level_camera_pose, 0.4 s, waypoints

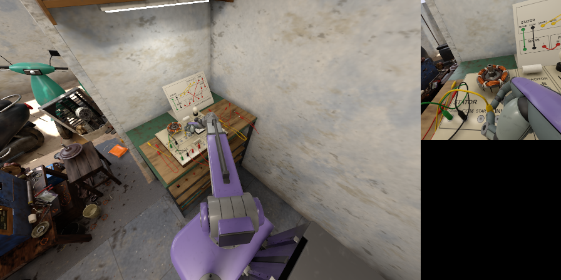R -172 718 656, -56 67 -48, -53 16 84, 0, tips 18 38 104, 19 59 104, 7 33 70, -8 28 64, -17 31 56. Base. Head -42 50. Camera 1673, 0 76 65, 100 0 0
R457680414444567452447516584000t500500500i500500500m500500500r500500500l500500500 B500500500 E500500

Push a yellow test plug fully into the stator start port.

R451682411444568453447515584000t501507496i501495497r500500499l501500501
